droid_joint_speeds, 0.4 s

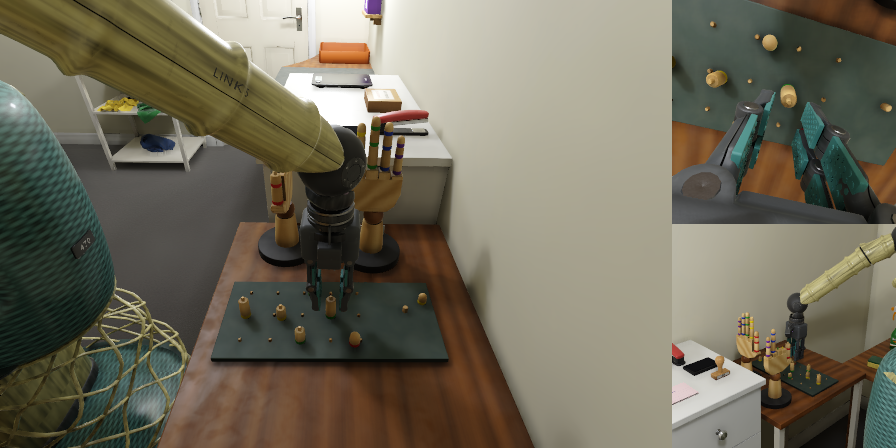R joints 149 18 26 111 -37 -51 132, 677 -134 89, 1 0 -100, 100 -4 1, 30. Torso joints 421. Base. Camera 674 -525 506, 2 81 -58, 100 -1 2

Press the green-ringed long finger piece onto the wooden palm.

[-0.10, -0.04, -0.05, 0.04, -0.07, 0.16, 0.05, 0.73, 0.000, 0.000, 0.000, 0.000]
